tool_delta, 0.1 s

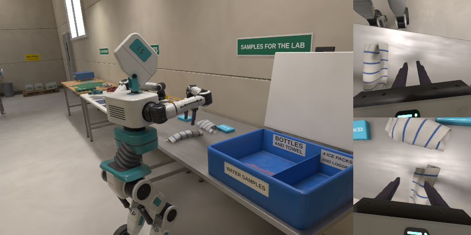R 57 571 1847, -13 96 23, 48 26 -84, 85. L -152 562 1887, -5 100 4, -73 -7 68, 30. Base. Camera 687, -2 28 96, 100 7 0

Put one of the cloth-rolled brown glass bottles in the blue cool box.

R494510490496499500500 L485536484504501484500 B500500500
